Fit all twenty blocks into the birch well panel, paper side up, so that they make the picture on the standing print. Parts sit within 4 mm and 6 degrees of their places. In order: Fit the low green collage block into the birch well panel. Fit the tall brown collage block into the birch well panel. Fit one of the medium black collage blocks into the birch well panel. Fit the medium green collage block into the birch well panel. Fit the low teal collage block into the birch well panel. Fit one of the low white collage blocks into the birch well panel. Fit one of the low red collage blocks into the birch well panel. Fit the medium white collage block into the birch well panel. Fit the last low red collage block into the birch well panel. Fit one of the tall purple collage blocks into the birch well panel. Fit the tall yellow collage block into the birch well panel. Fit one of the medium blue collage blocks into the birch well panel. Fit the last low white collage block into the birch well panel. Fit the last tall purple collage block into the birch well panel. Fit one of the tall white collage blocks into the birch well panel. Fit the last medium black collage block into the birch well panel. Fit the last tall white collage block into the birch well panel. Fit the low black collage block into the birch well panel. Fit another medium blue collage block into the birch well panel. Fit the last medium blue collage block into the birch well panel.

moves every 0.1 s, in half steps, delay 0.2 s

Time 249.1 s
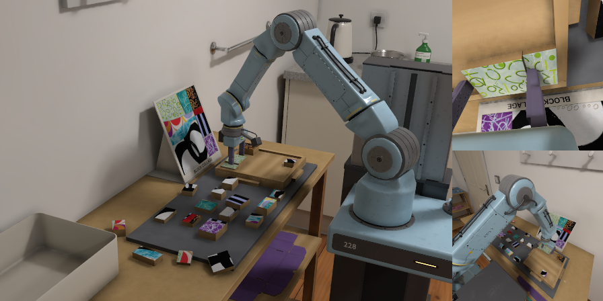C522 R509675665500600498457498410072e547562628

R500496498
R498486496
R498470496500498500500
R496466480500488500500
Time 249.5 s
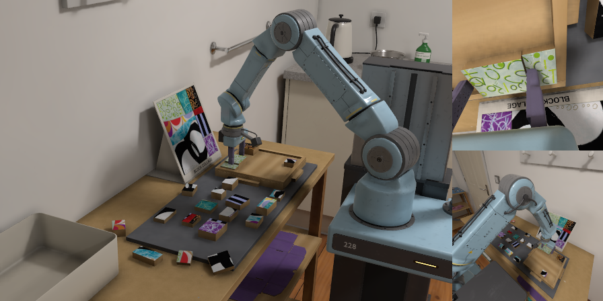C522 R509674665499600498457498410072e547561628

R490472446500468500500
R483484416500446500485
R481492402500428500500
R481498394500418500500
